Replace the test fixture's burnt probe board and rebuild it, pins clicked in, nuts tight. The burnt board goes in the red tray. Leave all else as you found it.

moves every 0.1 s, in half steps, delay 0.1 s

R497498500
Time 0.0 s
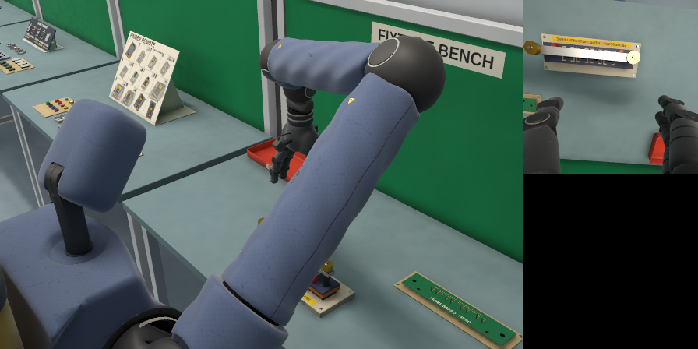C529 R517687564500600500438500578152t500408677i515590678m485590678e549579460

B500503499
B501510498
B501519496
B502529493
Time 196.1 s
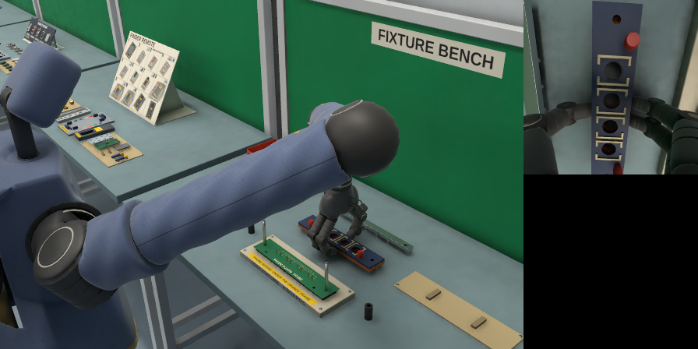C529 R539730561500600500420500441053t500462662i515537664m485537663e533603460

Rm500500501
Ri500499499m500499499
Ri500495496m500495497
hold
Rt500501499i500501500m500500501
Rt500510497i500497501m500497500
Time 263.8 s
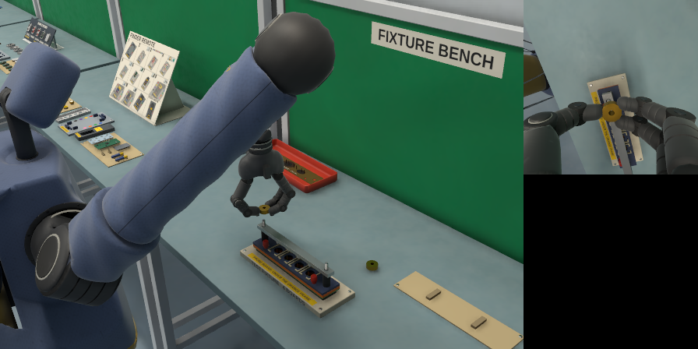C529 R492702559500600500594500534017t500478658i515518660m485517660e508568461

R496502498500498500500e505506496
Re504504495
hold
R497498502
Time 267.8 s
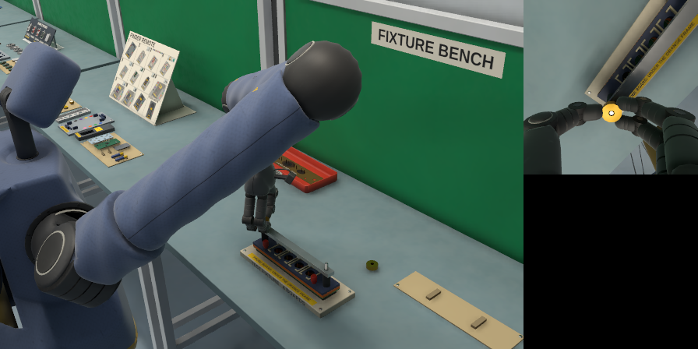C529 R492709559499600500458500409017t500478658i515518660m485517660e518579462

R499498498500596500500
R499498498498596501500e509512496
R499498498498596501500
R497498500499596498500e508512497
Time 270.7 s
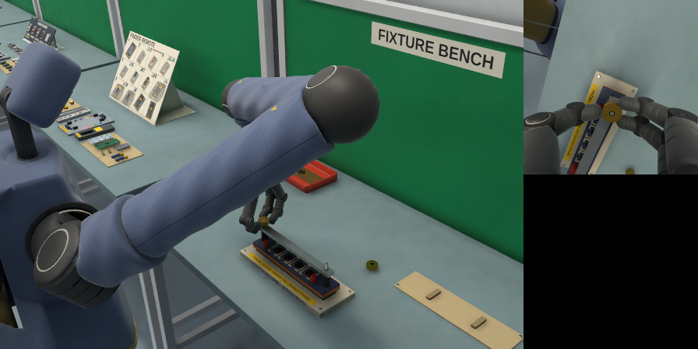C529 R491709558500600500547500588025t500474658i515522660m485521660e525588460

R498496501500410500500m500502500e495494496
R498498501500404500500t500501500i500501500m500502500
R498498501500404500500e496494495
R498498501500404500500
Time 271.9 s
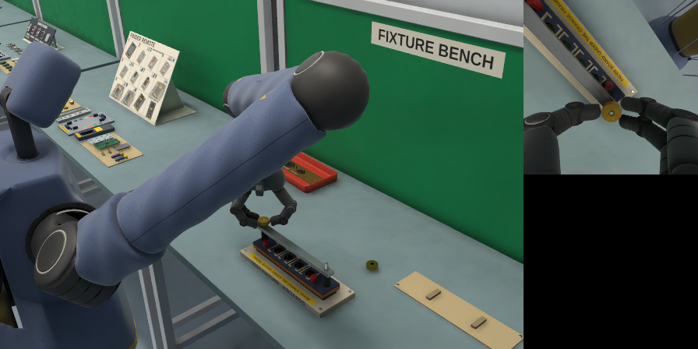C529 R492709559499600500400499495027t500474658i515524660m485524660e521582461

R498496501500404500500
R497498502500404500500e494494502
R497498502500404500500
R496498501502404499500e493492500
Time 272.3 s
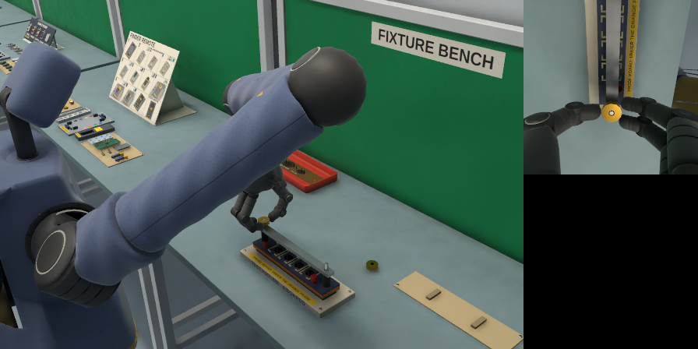C529 R492709559499600500428499430027t500474658i515524660m485524660e519580462

R496498501502404499500
R496498501500402500500e493492500
R496498501500402500500
R496496501500404500500e494492499
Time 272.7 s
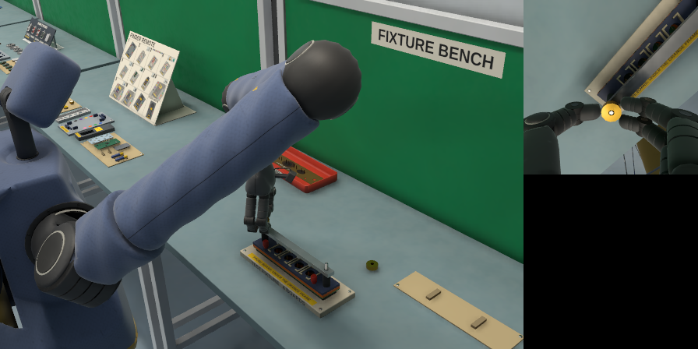C529 R492709559499600500484500401027t500474658i515524660m485524660e518579462

R497496500500404500500
R497498500502404499500e493492498
R497498500502404499500
R496496501500404500500e493492498
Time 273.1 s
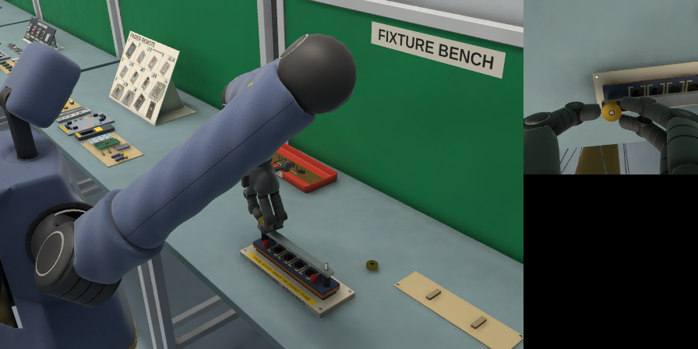C529 R491709559499600500553500415027t500474658i515524660m485524660e516576462

R497498500500404500500
R497498500500404500500e494492499
R497498500500404500500
R497498500500404500500e494492499
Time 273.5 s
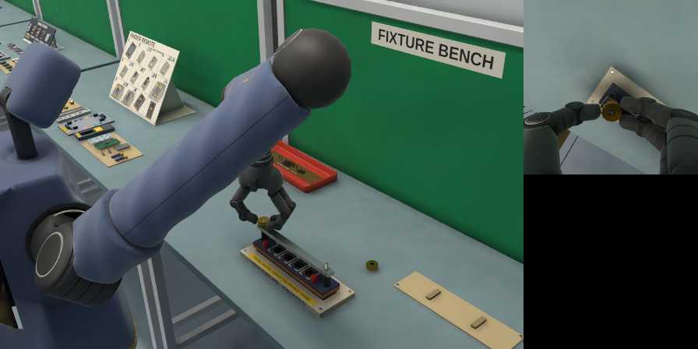C529 R491709559499600500598501480027t500474658i515524660m485524660e514573463

R497500500500406500500
R497498500500420500500
R497500500500440500500e496496498
R497498500500466500500
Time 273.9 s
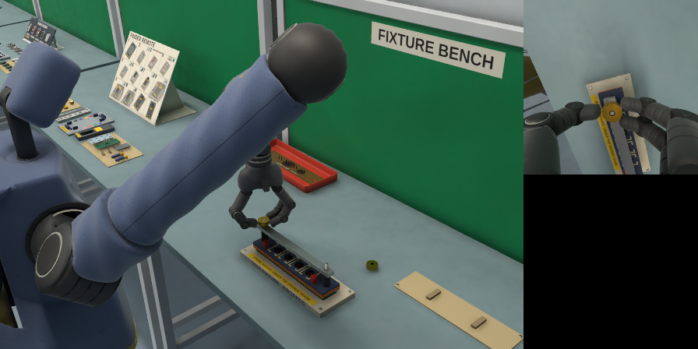C529 R491710558499600500591501542027t500474658i515524660m485524660e512572463

R498498501
R498498501
hold
Rt500506500i500495500m500495500
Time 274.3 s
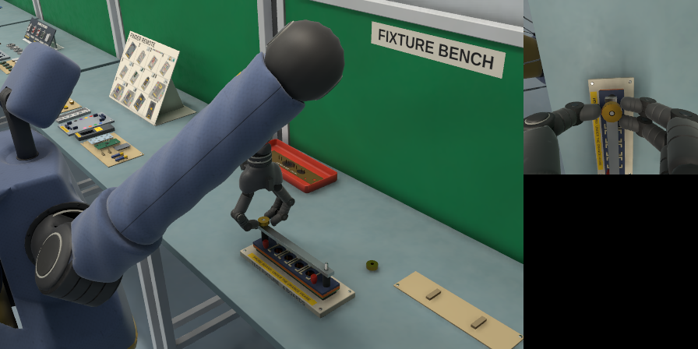C529 R491710558499600500586501551027t500474658i515524660m485524660e512572463

R496498501500504500500
R497498500500508500500m500495500
R498498501500512500500t500500499i500499499m500500499
R498498501500520500500t500502498i500497498m500498498
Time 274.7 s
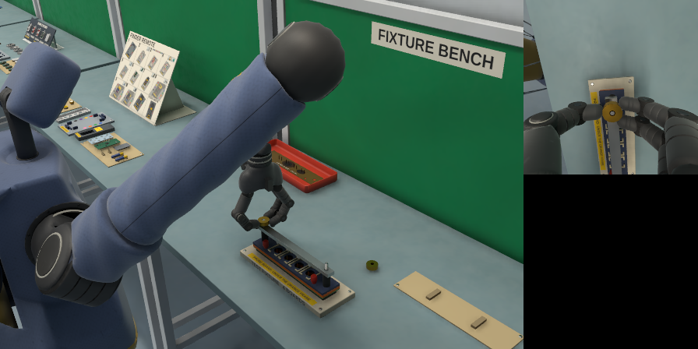C529 R491710558499600500589501546021t500477659i515521660m485520660e512572463

R497498502500538500500t500506496i500495497m500496497
R497498502499556498500m500495498e506506498
R498496501499576498500t500507497i500494498m500495498
R497496502500590500500e509510496
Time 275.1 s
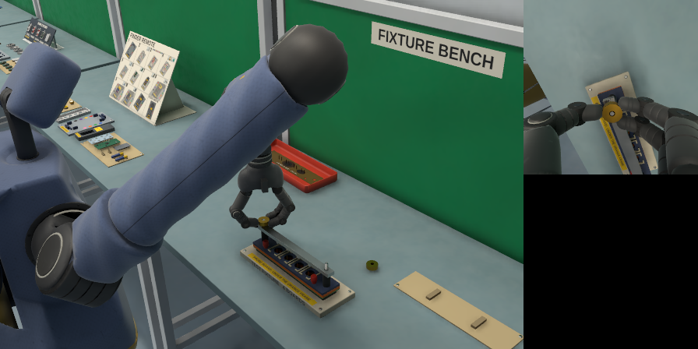C529 R491710558499600500600501508020t500478658i515520659m485520659e513573463

R498496501500596500500
R498496501500596500500e510512497
R500496503500596500500
R498496501499598498500e509512496
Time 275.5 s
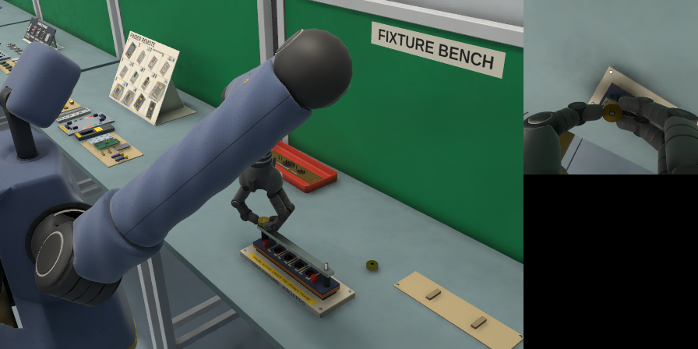C529 R491710559499600500580501440020t500478658i515520660m485519659e515576463

R500498500499598498500
R500496500500598500500e509512496
R500496500500596500500
R500496500500596500500e510512493
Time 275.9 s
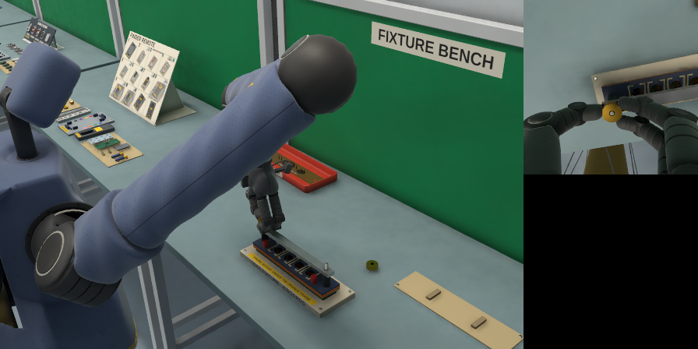C529 R491710559499600500521500402020t500478658i515520660m485519659e517578463

R500496500500596500500
R499496498500598500500e510514493
R499496498500598500500
R499496498499596498500e509512496
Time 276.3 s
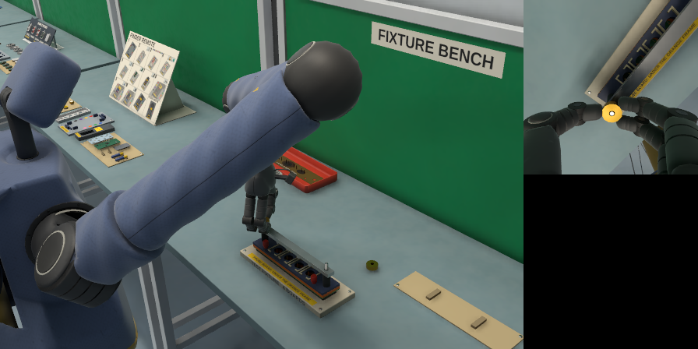C529 R492710559499600500458500409020t500478658i515520660m485519659e518579462

R499496498499596498500
R498496497500598500500e508512494
R498496497500596500500
R498496497500596500500e508512494
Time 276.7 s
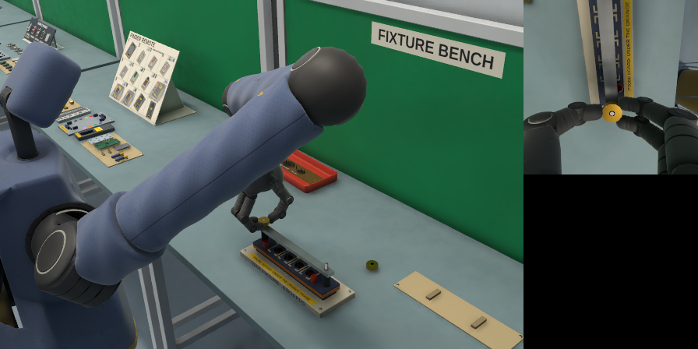C529 R492710559500600500409500459020t500478658i515520660m485520659e520582461

R496496498500596500500
R496496498500598500500e507512492
R496496498500598500500
R496496498500596500500e508510494
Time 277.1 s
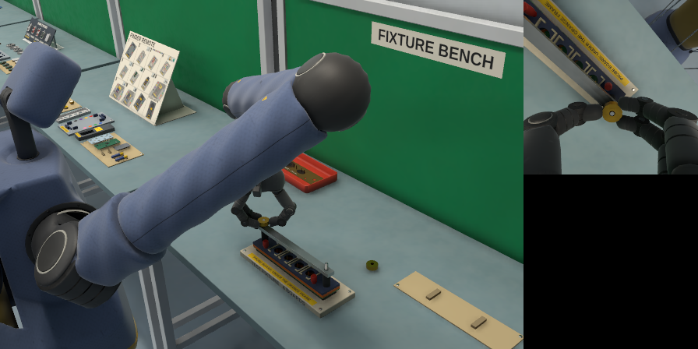C529 R492710558500600500405500530019t500478658i515520660m485520659e521584461

R494496499500596500500
R494496499500596500500e508512494
R494496499500596500500
R494496499500598500500e506510495
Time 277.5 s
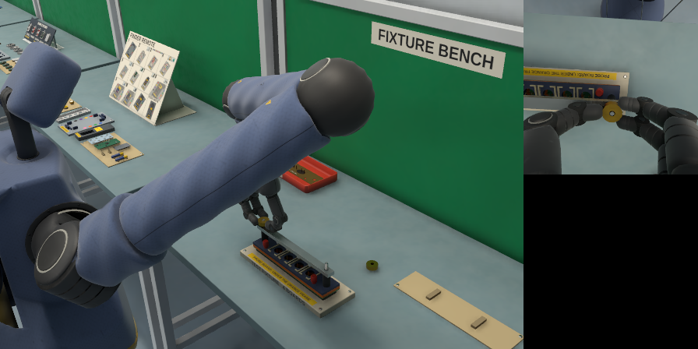C529 R492710558500600500456500590020t500478658i515520660m485520659e523586461

R496496501500596500500
R496496501500596500500e506510495
R496496501500596500500
R494496502500592500500e508510497
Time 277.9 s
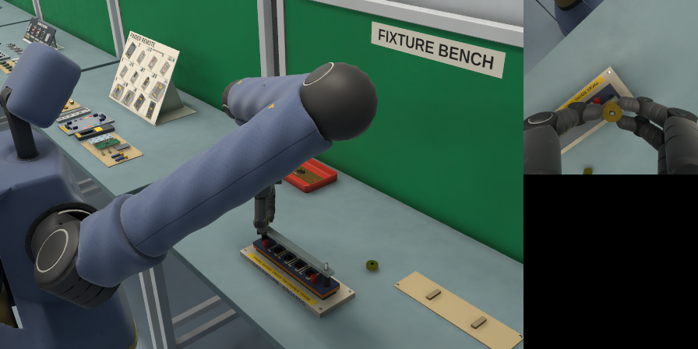C529 R492710558500600500526500596020t500478658i515520660m485520659e524588460

R496496501500580500500
R496496501500560500500
R497496502500530500500
R497496502500510500500i500494497m500496499
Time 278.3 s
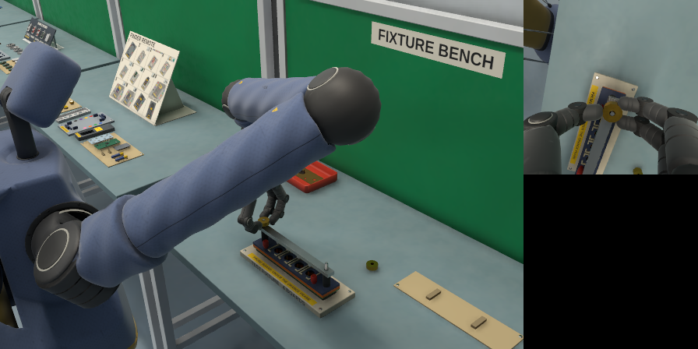C529 R491710558499600500565500576019t500478658i515520660m485520659e526590460

hold
hold
R498496501500496500500t500504498i500496498m500497499
R498496501500492500500t500501500i500499500m500499500
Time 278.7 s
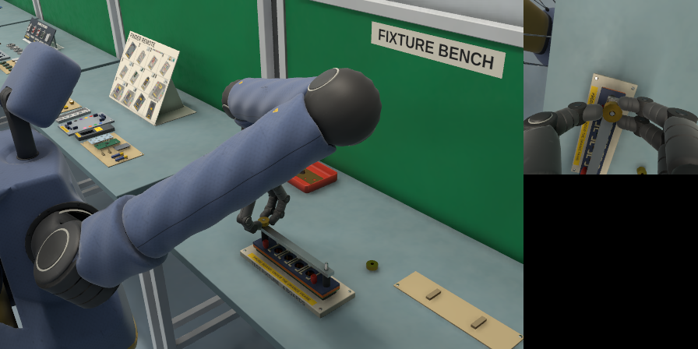C529 R491710558499600500565500576020t500478658i515520660m485520660e526590460

R497496500499488498500t500499500i500501500m500501500e496496498
R497496500499480498500t500498500i500502500m500503500
R497496500500464500500t500497500i500503500m500503500
R498494501500446500500e498496494
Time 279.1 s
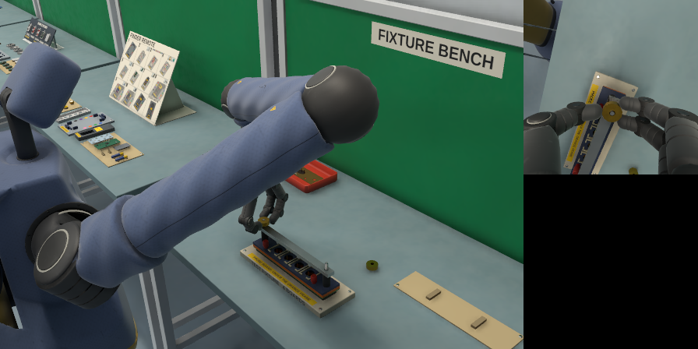C529 R491710558500600500556500583024t500476659i515522661m485522660e525589461

R498496501500426500500t500499500
R498496501500410500500m500501500e496494498
R499498498500404500500
R498498501500404500500m500501500e496494498
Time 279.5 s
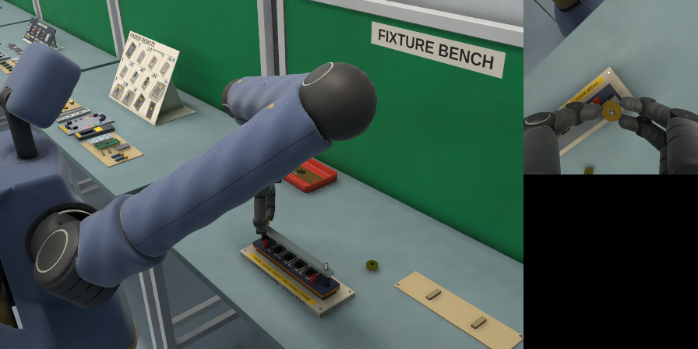C529 R492709558499600500501500600027t500474659i515524661m485523660e524587460

R498498501500404500500
R498498501500404500500e494492499
R498498501500404500500
R498498501502402499500e494492499
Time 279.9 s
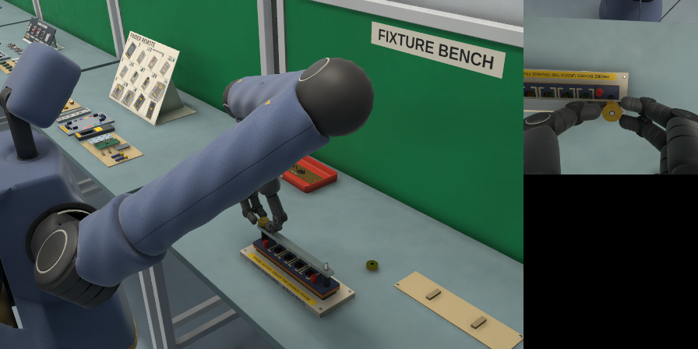C529 R492709558499600500435500576027t500474659i515524661m485524660e523586460

R498498501502402499500
R498496501500404500500e494494499
R497498502500404500500
R497498502500404500500e494494499
